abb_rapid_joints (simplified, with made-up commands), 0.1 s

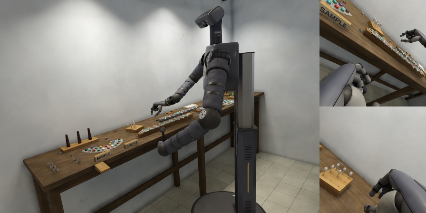R joints 35 60 -79 116 -24 -63 112, 515 -263 103, 49 5 -87, 85 -27 46, 9, tips 15 30 125, 15 63 126, 6 44 74, -10 40 66, -21 39 60. L joints 15 44 -56 76 139 -51 -27, 356 121 12, -53 -81 -24, -85 49 22, 28, tips 16 -17 107, 17 -77 108, 6 -44 74, -10 -40 66, -21 -39 60. Torso joints 839. Base. Camera 228 1330 521, 14 -97 -22, -99 -13 -9
T_ROB_R: MoveAbsJ [35.0,60.3,-79.1,116.1,-24.0,-63.1,112.4], v10, fine, tool0;
T_ROB_R: g_MoveTo 8.9;
T_ROB_R: Set_thumb [15.0,29.5,124.5];
T_ROB_R: Set_index [15.1,62.9,126.0];
T_ROB_R: Set_middle [6.3,43.9,74.2];
T_ROB_R: Set_ring [-10.0,40.1,65.8];
T_ROB_R: Set_little [-21.0,39.0,59.8];
T_ROB_L: MoveAbsJ [15.3,44.5,-55.8,76.3,139.0,-51.1,-27.4], v10, fine, tool0;
T_ROB_L: g_MoveTo 28.3;
T_ROB_L: Set_thumb [16.1,-16.8,106.6];
T_ROB_L: Set_index [16.6,-76.7,108.1];
T_ROB_L: Set_middle [6.3,-43.5,74.0];
T_ROB_L: Set_ring [-9.9,-40.4,66.0];
T_ROB_L: Set_little [-21.2,-38.9,59.8];
Set_torso [838.7];
Set_base [0.0,0.0,0.0];

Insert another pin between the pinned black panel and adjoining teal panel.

T_ROB_R: MoveAbsJ [40.9,55.7,-75.3,107.7,-6.5,-57.0,111.5], v400, fine, tool0;
T_ROB_R: g_MoveTo 9.0;
T_ROB_R: Set_thumb [14.9,30.2,124.7];
T_ROB_R: Set_index [14.9,63.5,126.0];
T_ROB_R: Set_middle [6.2,43.7,74.1];
T_ROB_R: Set_ring [-10.0,40.0,65.8];
T_ROB_R: Set_little [-21.0,39.0,59.5];
T_ROB_L: MoveAbsJ [15.3,44.3,-55.8,76.0,139.0,-51.3,-27.6], v20, fine, tool0;
T_ROB_L: g_MoveTo 28.2;
T_ROB_L: Set_thumb [16.0,-16.5,106.5];
T_ROB_L: Set_index [16.6,-76.8,108.1];
T_ROB_L: Set_middle [6.3,-44.0,74.3];
T_ROB_L: Set_little [-20.9,-38.9,60.0];
Set_torso [839.7];
Set_base [0.1,0.0,0.0];
